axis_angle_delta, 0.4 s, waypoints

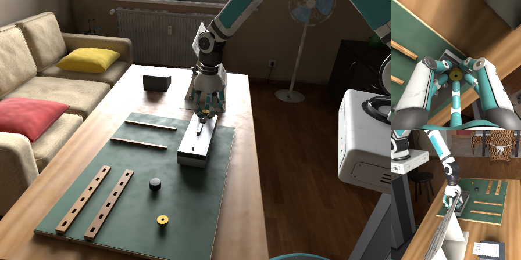R 576 -155 78, 0 0 -100, -100 9 0, 37, tips 0 -27 147, 25 -8 147, 15 22 146, -15 22 147, -25 -8 146. Base. Camera 272 752 591, 30 -80 -53, -92 -38 5

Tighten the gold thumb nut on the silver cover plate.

position: 0.1 -0.1 0.3; rotation: 0.00 -0.01 1.00 39.2; gripper: 3.8; thumb: 0.0 0.0 0.0; index: 0.0 0.0 0.0; middle: 0.1 0.0 0.0; ring: 0.0 0.0 0.0; little: 0.0 0.0 0.0
base: 0.0 0.0 0.0
